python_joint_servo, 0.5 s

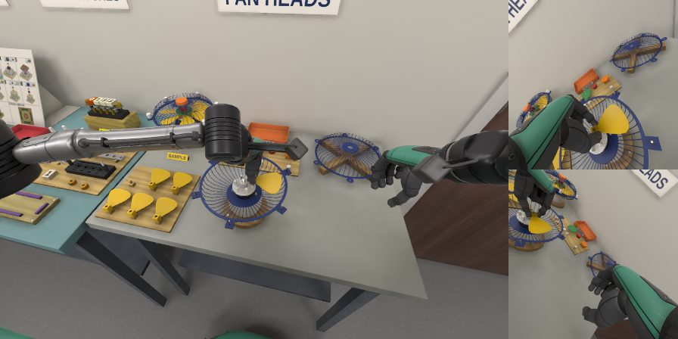R joints 68 72 -65 131 64 -65 36, 427 -174 172, 0 0 -100, 90 43 0, 30, tips 15 24 125, 21 69 126, 4 70 126, -12 70 122, -27 72 109. L joints 77 51 -81 129 43 -85 78, 436 100 145, 0 0 -100, -100 0 0, 2, tips 15 -35 124, 16 -59 125, 6 -45 62, -11 -42 56, -22 -42 51. Torso joints 306. Base. Head 13 42. Camera 109 19 513, 68 17 -72, 22 -97 -1
right.servo_j([1.184, 1.259, -1.126, 2.293, 1.118, -1.129, 0.624])
right.gripper.move(0.030)
right.move_thumb(0.015, 0.024, 0.125)
right.move_index(0.021, 0.069, 0.126)
right.move_middle(0.004, 0.070, 0.126)
right.move_ring(-0.012, 0.070, 0.122)
right.move_little(-0.027, 0.072, 0.109)
left.servo_j([1.348, 0.885, -1.406, 2.253, 0.759, -1.489, 1.356])
left.gripper.move(0.002)
left.move_thumb(0.015, -0.035, 0.124)
left.move_index(0.016, -0.059, 0.125)
left.move_middle(0.006, -0.045, 0.062)
left.move_ring(-0.011, -0.042, 0.056)
left.move_little(-0.022, -0.042, 0.051)
torso.move(0.306)
base.move(0.000, 0.000, 0.000)
head.move(0.226, 0.734)

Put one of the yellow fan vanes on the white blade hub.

right.move_middle(0.004, 0.070, 0.125)
right.move_ring(-0.012, 0.070, 0.121)
left.servo_j([1.320, 0.900, -1.424, 2.279, 0.675, -1.477, 1.409])
left.gripper.move(0.000)
left.move_thumb(0.018, -0.052, 0.118)
left.move_index(0.019, -0.042, 0.119)
left.move_ring(-0.011, -0.043, 0.056)
left.move_little(-0.021, -0.042, 0.051)
